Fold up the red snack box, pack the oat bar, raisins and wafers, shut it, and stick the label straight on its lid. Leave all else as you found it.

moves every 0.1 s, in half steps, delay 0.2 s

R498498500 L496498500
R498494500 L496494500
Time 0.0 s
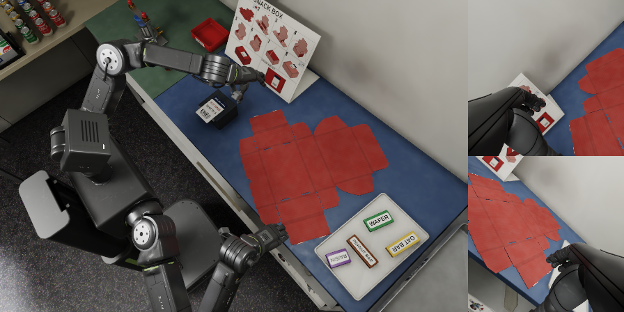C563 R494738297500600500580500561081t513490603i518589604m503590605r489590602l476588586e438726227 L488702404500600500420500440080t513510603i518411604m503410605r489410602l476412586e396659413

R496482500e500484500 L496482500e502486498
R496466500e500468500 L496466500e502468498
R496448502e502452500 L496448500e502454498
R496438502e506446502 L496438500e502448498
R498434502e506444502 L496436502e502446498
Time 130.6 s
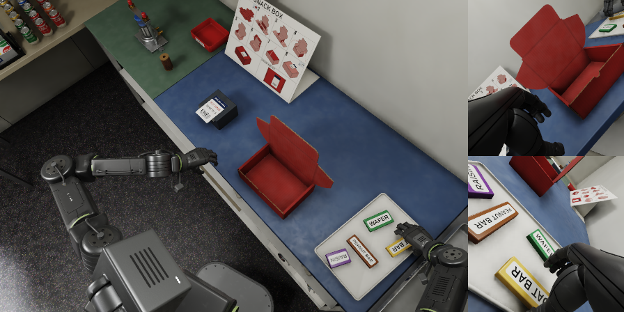C563 R604770297512599507451500587063t513501605i518577605m503576605r489578602l477576591e562697230 L447741359515598509415518450039t513486605i518434606m503434605r489434602l477432592e345701341

R492526510t500504500i500495500m500495500r500496500l500495500
Rt500504500i500495500m500495500r500496500l500495500
Rt500504500i500495500m500495500r500495500l500495500
Rt500504500i500495500m500495500r500495500l500495500
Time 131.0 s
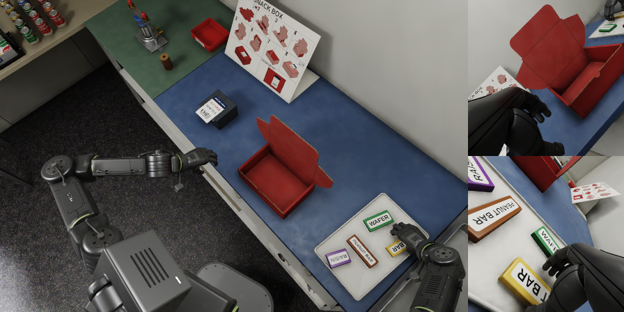C563 R603776299512599507453500588053t513505605i518571605m503570605r489573602l477570592e561701231 L447741359515598509415518450039t513486605i518434606m503434605r489434602l477432592e345701341

Rt500504500i500495500m500495500r500495500l500495500
Rt500504500i500495500m500495500r500495500l500495500
Rt500505500i500495500m500495500r500495500l500495500
Rt500505500i500495500m500495500r500494500l500495500
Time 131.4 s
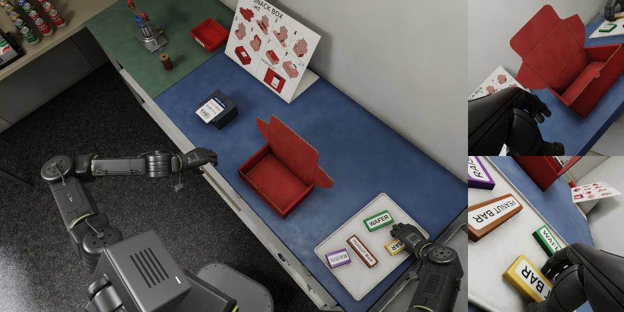C563 R603777299512599507453500588042t513510605i518564605m503564605r489567602l477563592e561702232 L447741359515598509415518450039t513486605i518434606m503434605r489434602l477432592e345701341

Rt500505500i500495500m500495500r500494500l500495500
Rt500501500i500499500m501500500r500494500l500497500
Rt500507499i500498499m500500499r500495500l500499500
Rt501513498i500495499m500498499r500497499
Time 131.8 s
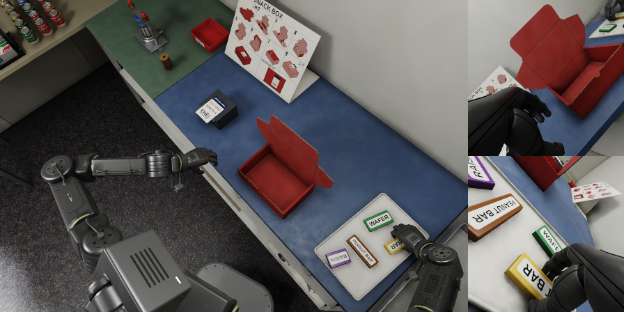C563 R603777299512599507453500588033t513513605i518559605m503559605r489560603l477557592e561702232 L447741359515598509415518450039t513486605i518434606m503434605r489434602l477432592e345701341

Rt501517496i500493498m500496499r501497499
Rt500516497
Rt500516497i499491498m500495499l500499500
R498494498r500497499
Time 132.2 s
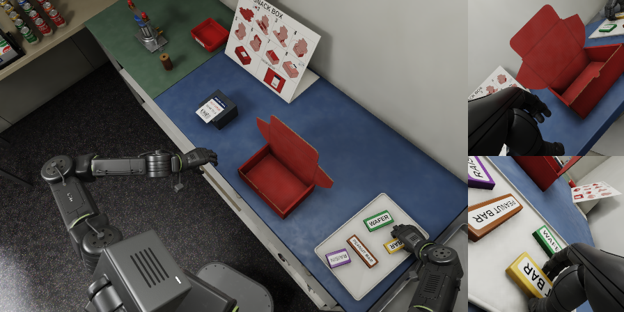C563 R603777299512599507453500588031t513515604i518559605m503559605r489558603l477555592e561702232 L447741359515598509415518450039t513486605i518434606m503434605r489434602l477432592e345701341

R498486498
R498464498i500491498
R498434498
R496404500
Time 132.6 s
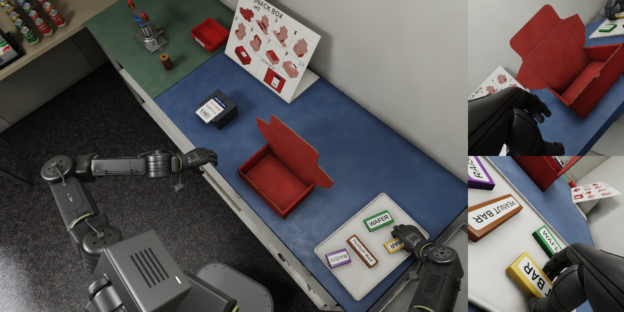C563 R603776299512599507453500588031t513515604i517559605m503558605r489557602l477555592e561701231 L447741359515598509415518450039t513486605i518434606m503434605r489434602l477432592e345701341

R492382500
R474382505
R442398514500498500500t499516497
R409428523500496500500
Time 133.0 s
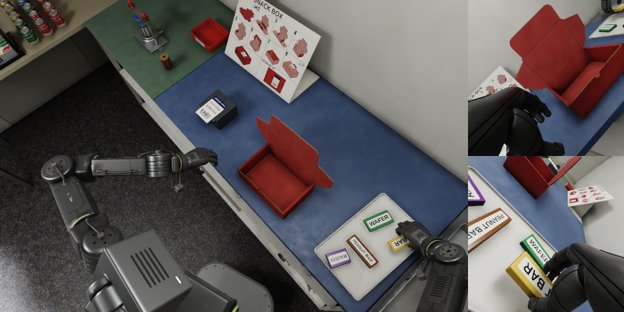C563 R602763299513599507453500588031t513515604i517559605m503558605r489557602l477555592e562696226 L447741359515598509415518450039t513486605i518434606m503434605r489434602l477432592e345701341

R385460531
R373482534500496500500
R367494536500494502500e498490484
R365498536e502490494
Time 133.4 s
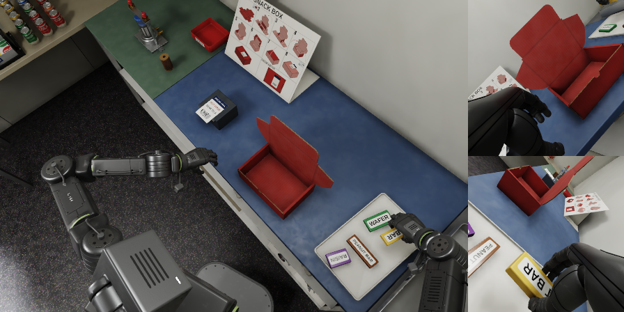C563 R591750302513599507452500588031t513515604i517558605m503558605r489557602l477555592e561691218 L447741359515598509415518450039t513486605i518434606m503434605r489434602l477432592e345701341

R363498536500494502500e502490506
R363498536500494502500
R363498536
R365500538502494502500
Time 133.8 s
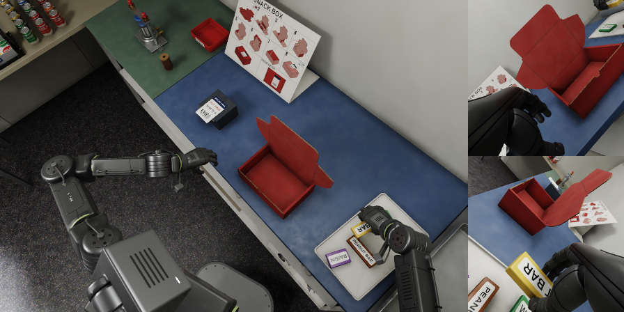C563 R569749308513599507450500586031t513515604i517558605m503558605r489557602l477555592e561689216 L447741359515598509415518450039t513486605i518434606m503434605r489434602l477432592e345701341

R369500544502494502500
R372500552502494502500t498516497e506492572
R378500563500494500500e505490590
R386500575500494500500e501490608
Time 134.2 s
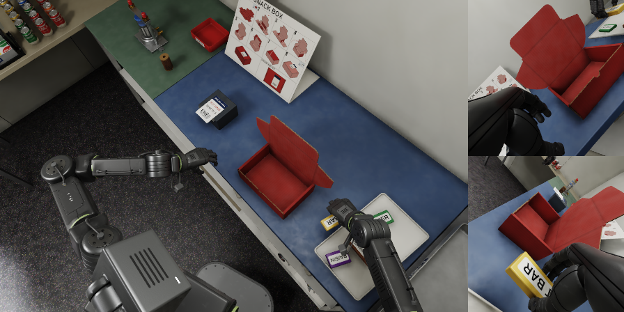C563 R547749315512599508447500585031t513515604i517558605m503558605r489557602l477555592e562689221 L447741359515598509415518450039t513486605i518434606m503434605r489434602l477432592e345701341

R393500587e492492624
R399500593502494502500e484490628
R403500597e474494629
R405500599502494500500
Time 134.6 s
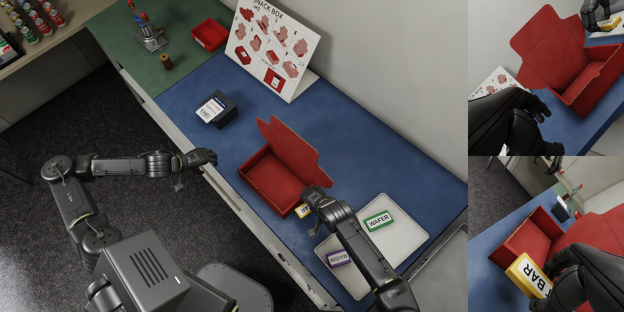C563 R528749327512599507444501583031t512515604i517558605m503558605r489558602l477555592e562687238 L447741359515598509415518450039t513486605i518434606m503434605r489434602l477432592e345701341

R405500599
R405500599502494500500
R405500599
R413514594502494500500
